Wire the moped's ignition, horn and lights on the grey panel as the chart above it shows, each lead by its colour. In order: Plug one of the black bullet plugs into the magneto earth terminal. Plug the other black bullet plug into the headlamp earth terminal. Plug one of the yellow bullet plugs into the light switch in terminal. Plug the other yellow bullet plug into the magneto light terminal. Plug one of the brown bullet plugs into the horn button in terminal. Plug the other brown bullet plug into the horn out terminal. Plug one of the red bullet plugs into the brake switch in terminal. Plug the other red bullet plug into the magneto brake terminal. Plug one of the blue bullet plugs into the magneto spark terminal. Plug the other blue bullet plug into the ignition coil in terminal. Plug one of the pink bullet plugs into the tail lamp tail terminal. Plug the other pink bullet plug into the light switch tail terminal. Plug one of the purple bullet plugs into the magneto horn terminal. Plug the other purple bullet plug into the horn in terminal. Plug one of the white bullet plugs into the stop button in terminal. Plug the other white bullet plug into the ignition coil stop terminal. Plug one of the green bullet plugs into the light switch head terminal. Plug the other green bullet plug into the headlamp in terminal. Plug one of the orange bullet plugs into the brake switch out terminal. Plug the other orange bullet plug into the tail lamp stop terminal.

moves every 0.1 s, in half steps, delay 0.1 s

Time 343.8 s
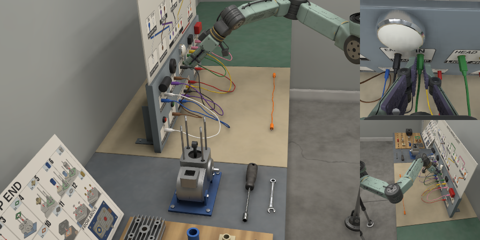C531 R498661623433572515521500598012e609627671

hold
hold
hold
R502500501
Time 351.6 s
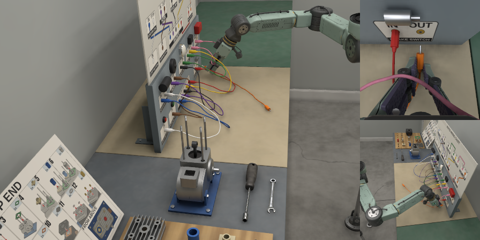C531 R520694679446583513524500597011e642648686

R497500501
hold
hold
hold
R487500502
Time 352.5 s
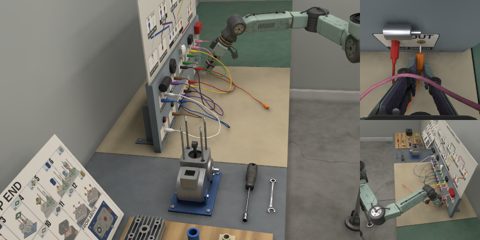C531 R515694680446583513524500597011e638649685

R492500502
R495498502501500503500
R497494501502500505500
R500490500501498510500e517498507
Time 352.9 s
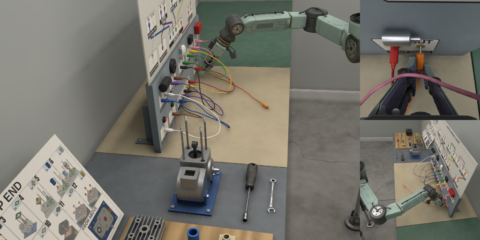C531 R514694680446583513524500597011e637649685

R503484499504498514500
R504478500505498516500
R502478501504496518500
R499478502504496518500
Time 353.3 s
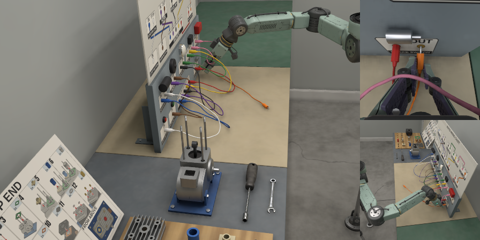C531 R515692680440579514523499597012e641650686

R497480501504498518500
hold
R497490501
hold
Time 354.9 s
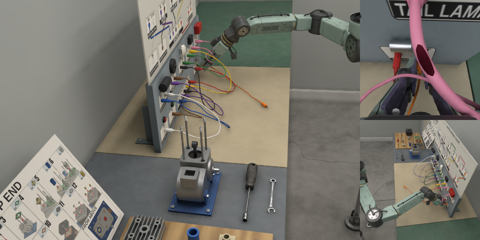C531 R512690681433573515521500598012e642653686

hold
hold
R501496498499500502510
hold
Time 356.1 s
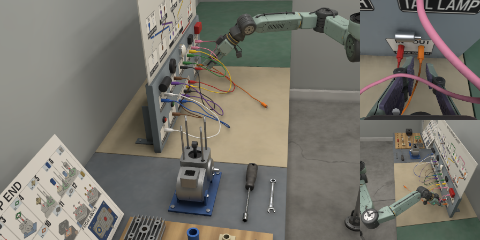C531 R520687679432572514520500598022e648651686

R595486477498484495512e591488500
R601490474499480493500
R611490472499478490522
R618488469499476490500e604500482
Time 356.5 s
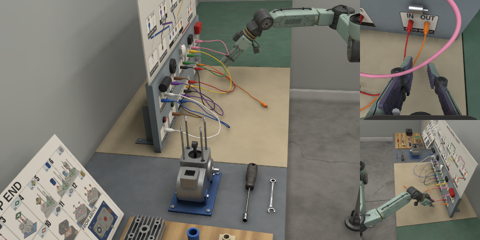C531 R539684674434575506509499600031e666650686

R619490463500468488500e600494475
R615490449500458484500
R589490435502446480500
R551496423504436477500
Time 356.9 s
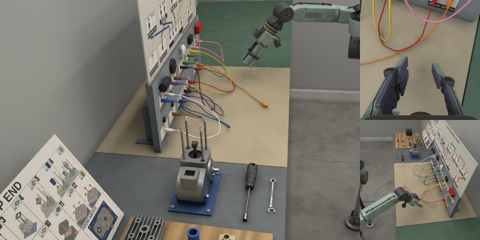C531 R563681666441580492485499599044e686649682

R522496419507430474500
R506496419511430476500e417466523
R500496418514430478500e406462521
R497496418516430479500e399464517
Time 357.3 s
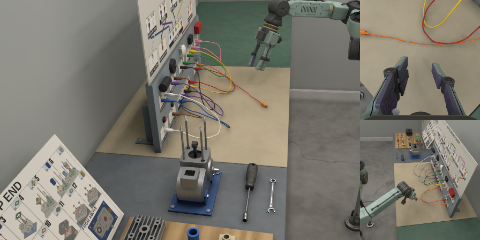C531 R568681649463589474441499580044e679645684

R496494420519430483500e396464511
R498496421519432486500e398462503
R498496421522432489500e397460496
R497496423523432492500e398462490
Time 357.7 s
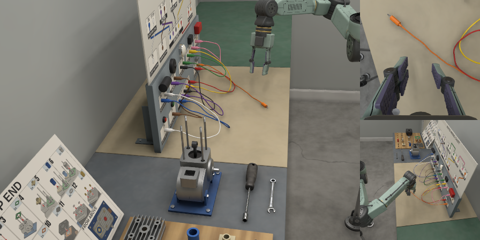C531 R567680633488596475409500542044e658637686

R497498423523432495500e398464482
R498502421523432496500
R497510418523434499500
R496524420521438503500
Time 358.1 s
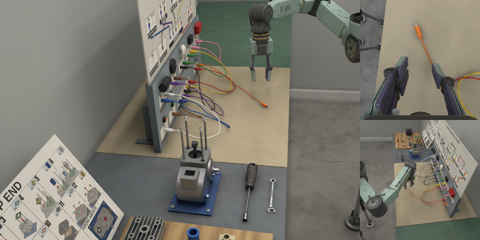C531 R566680617501599488400500495044e636630683

R495530431518450505500e420486467
R497528452511468504500
R498516478504486502500
R500508491
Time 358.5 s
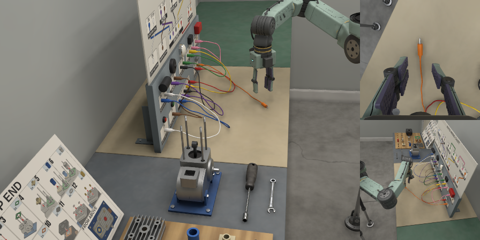C531 R566685604500600500406500465044e620627677

hold
R500500500500500500500
hold
R500506500500500500475
R501518498
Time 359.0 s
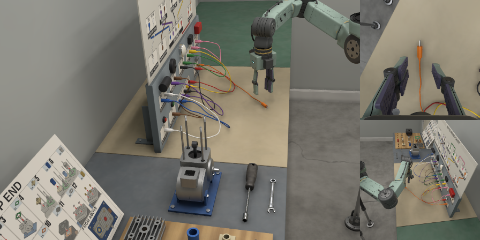C531 R566686604500600500407500463044e619628677

R501534498
R502550496
R502554496e496520503
R501546498
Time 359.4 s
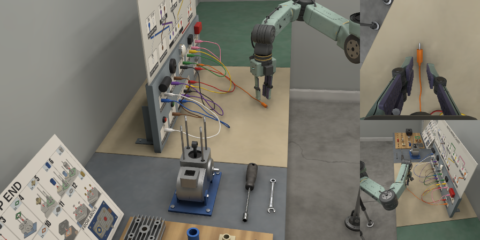C531 R566694603500600500407500463021e618631677

R500530500
R500516500
hold
hold
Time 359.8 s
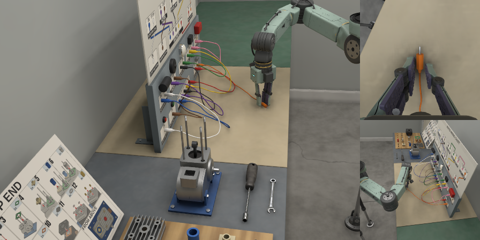C531 R566699603500600500407500463019e618634677

R500500500500500500481
hold
hold
hold
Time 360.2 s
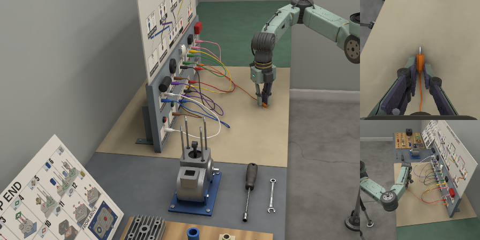C531 R566699603500600500407500463012e618634677

hold
hold
hold
hold
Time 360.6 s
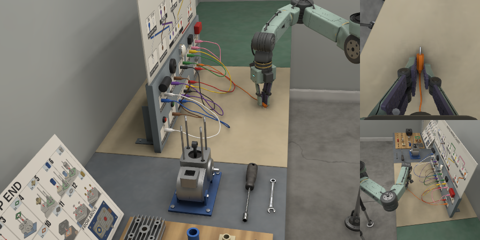C531 R566699603500600500407500463012e618634677

R500492500
R500480500
R499454502498508499500
R499432506496518498500
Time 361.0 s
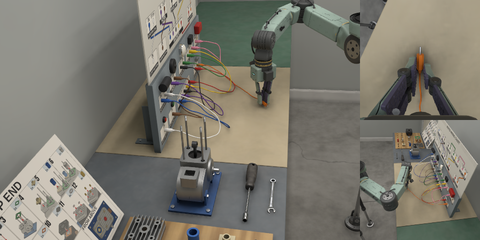C531 R566696603500600500407500464011e618634677

R496424532490538497500e542468512
R494428561486556497500
R490444584480568498500
R490458593481568501500
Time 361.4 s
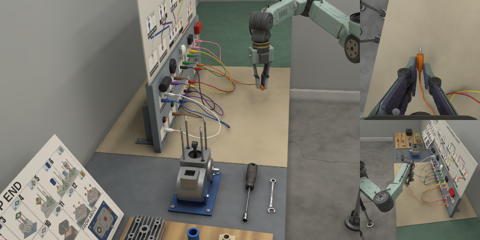C531 R565681611500600492400500493011e626628680

R489466599480570503500e595506523
R489466599484570505500e592500516
R488466596484570507500e585502511
R485466597484568509500e577504506
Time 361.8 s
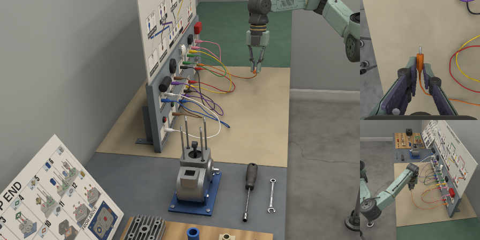C531 R563674631491598480409500542011e645630685

R487468598485568510500e574502502
R487466598488568514500e572498498
R486466600490570515500e568498497
R487466598491570516500e560496494
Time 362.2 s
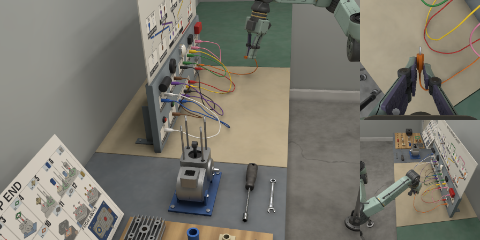C531 R560667652472594479440500580011e661630685

R484468599493570517500e552492492
R479468600497570519500e544482490
R457476598497566519500e513478493
R433486589499560518500e476478498
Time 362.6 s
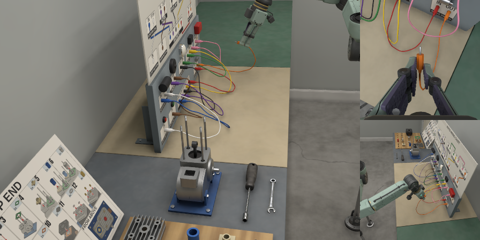C531 R556660672454589493485500599011e671628684

R410504567502544513500e443484503
R402514544502530508500e425488504
R404520529503520506500e418494503
R411520520502516505500e424502501
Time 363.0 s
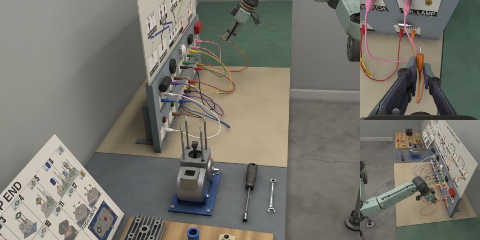C531 R539661685448585507514501599011e662625684

R422518516503512504500e430502498
R434516512503510504500e440502497
R452510508
R470508504502504501500
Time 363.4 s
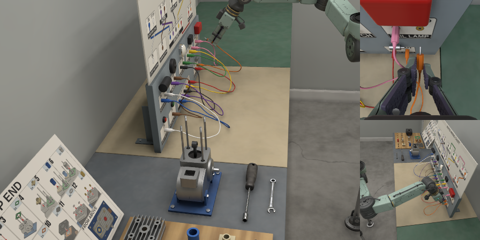C531 R524665689446583513523500597011e648625684

R486504501
hold
hold
hold
hold
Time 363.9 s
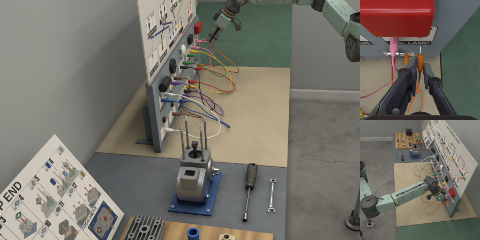C531 R521665689446583514524500597011e644626683

R493498501
R487498502
R482496504
R484496505499500502500
R484498505
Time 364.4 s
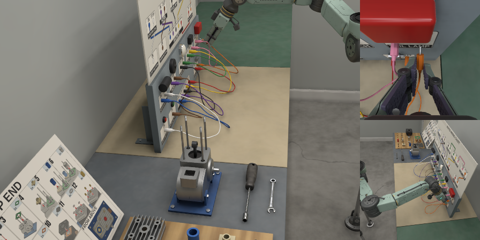C531 R519665690446583514524500597011e641626683

R485500503
R487500502
R492500502
R495498502501500503500
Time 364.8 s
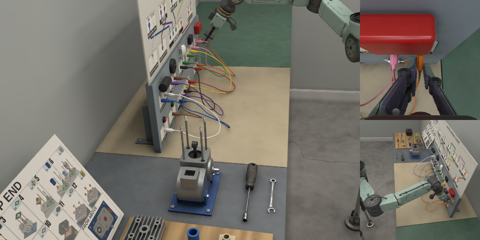C531 R516664690446583513524500597011e639627683

R495494502502498505500
R497490501503498511500
R500484500504498514500e528498504
R502478501504498518500
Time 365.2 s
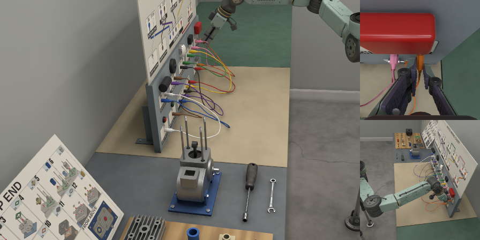C531 R516665690444582513523500597011e640627683

R502476501505498519500
R499478502505498519500
R496482503504498518500
R495486502
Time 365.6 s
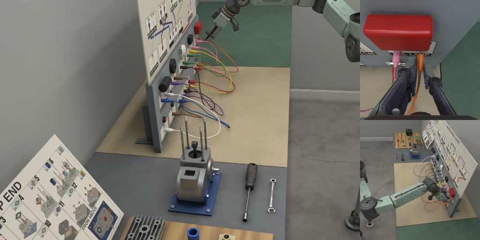C531 R517662690435575515522500598012e647629685

hold
hold
hold
hold
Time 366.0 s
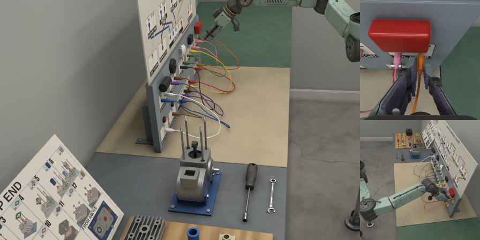C531 R517661690433573514521500598012e647629685

hold
hold
R493496501
R487498502
R482498504
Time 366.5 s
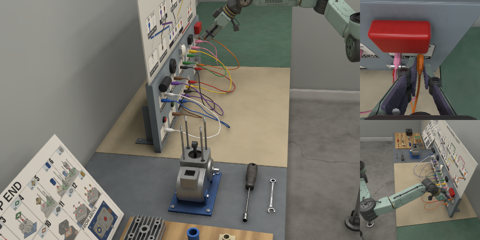C531 R516661690433573515521500598012e647629685

R482500504
R479500505
R477500504
R482500504
